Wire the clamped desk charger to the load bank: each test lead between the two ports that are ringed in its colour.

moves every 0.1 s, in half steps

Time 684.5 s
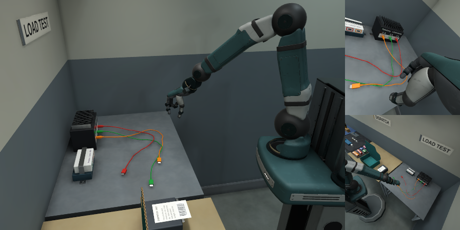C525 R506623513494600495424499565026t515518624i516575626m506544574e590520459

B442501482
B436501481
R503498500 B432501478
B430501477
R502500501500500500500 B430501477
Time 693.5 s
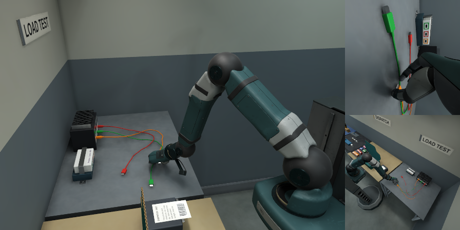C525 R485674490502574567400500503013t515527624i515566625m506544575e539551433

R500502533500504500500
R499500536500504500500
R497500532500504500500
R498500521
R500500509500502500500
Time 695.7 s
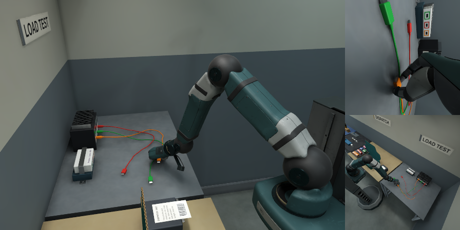C525 R485674497504574567400500506005t515533624i516562625m506544569e539553436

R500496500
R500492500
R494488501496502500500
R486484502492504501500
R470486507483508501500
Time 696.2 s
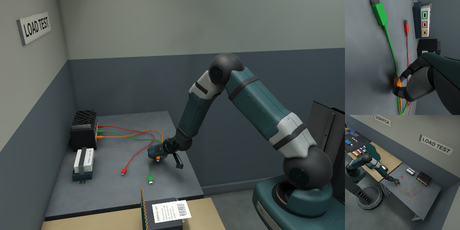C525 R484671498505576565400500507005t515533624i516562625m506544569e540551435

R458490508475512503500
R445494510469518505500
R439498510468522506500
R443504510469522505500
R453510508474520505500
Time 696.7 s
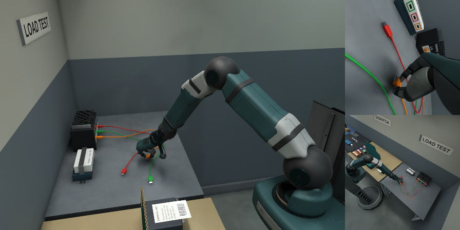C525 R471671500510590542403500523005t515533624i516562625m506544569e536555435

R469512503483516506500
R481510502489512505500
R490506502484518507500t501503499i500496499
R495502504476530511500
R501500506468544517500
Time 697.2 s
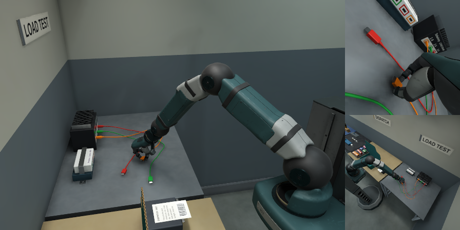C525 R466673500510597524409500541006t515532624i516562625m506544569e534559437

R503500507464554523500
R506500508463564530500
R508502507463570534500
R509502505466572542500
R510502502471570548500
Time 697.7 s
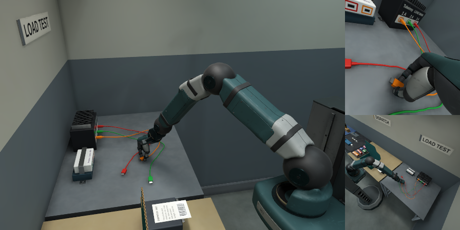C525 R466673501486599492445499584006t515532624i516562625m506544569e536559439

R513504500477566552500
R513506499481558555500t501505499i500495499m500500499
R510508498487548554500
R510508498491540552500i501494498m500500498
R507508497496532550500
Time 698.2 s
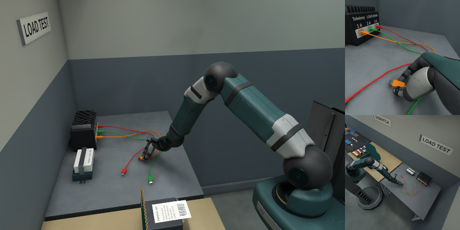C525 R467673500439579495492500600005t515533624i515562625m506544568e537560440

R505508496499524547500t501505499m500500498
R505508498500518539500i500494499
R505508498501512532500
R504504500502506519500
R502502499501502508500
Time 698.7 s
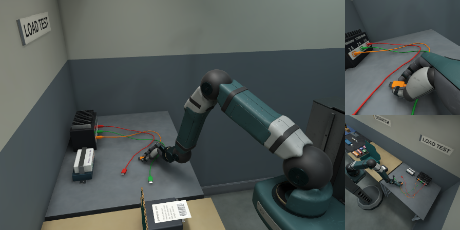C525 R468674500418556506507500600005t516533624i515562625m507544566e535566443

hold
Rt500504499i500496499
R498498501m500500501
R488488499501498502500m500500502
R477476497500498504500i501496499
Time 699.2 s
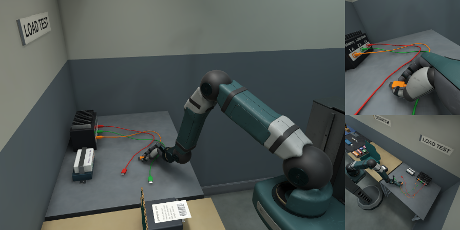C525 R467673500417555506507500600005t515533624i515562626m507544566e535566443

R467470495499498507500
R458472495500496509500
R438480493501496513500
R418488489502494519500
R399496485502492523500
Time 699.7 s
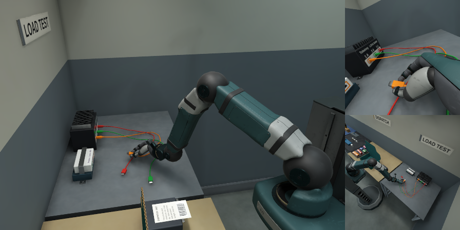C525 R453667498412547503504500600005t515533624i516562626m507544567e531568440

R391504483501492526500
R394514484501492526500
R403520485499492522500i500494498
R423520489499494516500t500505499
R442516493500496511500i501493498m500500499
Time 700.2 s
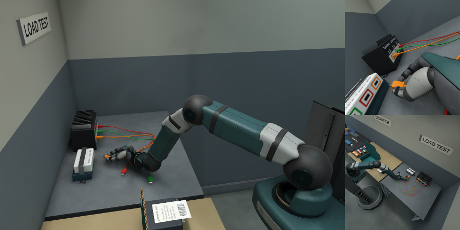C525 R427670494404528497497500600005t515532624i515562625m507544567e521586437

R454516495501496506500t501506498m500501498
R462514498
R478510499500498500500t501505499i500496499
R493504499t500504499m500500501
Rt500504500
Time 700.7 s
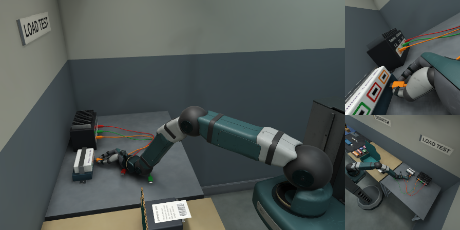C525 R419672493404526495494500600006t515532624i515562625m507545566e518594435

R500500500m500499502
hold
hold
hold
R498502501
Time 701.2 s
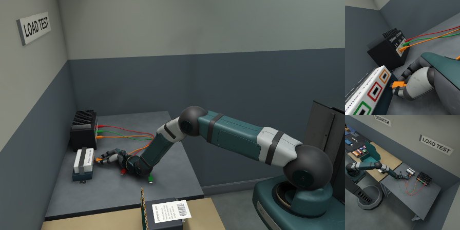C525 R419672493404526494494500600006t515532625i515562625m507544567e518594435

R495504502
R490504502
R489504500501500502500
R488506499t502505499i501495499
R491508500501500502500t502506498
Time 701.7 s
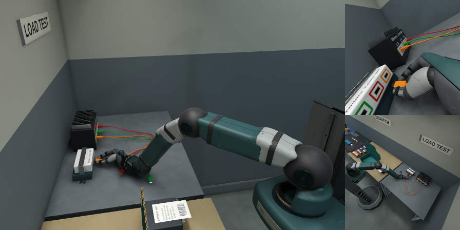C525 R417673493404527494493500600005t515532625i515562625m507544567e518595435

Ri501494498m500501499
Rt501507498i501492498m500501498
hold
Rm500500498
hold
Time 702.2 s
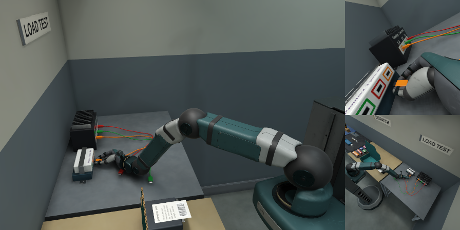C525 R416673492404528493493500600005t515533624i516562625m507545565e517595434

hold
hold
hold
hold
hold
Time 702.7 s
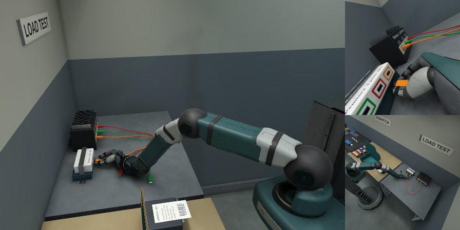C525 R416673492404528493493500600005t515533624i515562625m507544565e517595434

R504504509
R512498512501502497500t500507498i501491497m500500499
R520490515502502490500
R517478514503500483500i501492498
R511470510502498479500t501505499i501496499m500500501
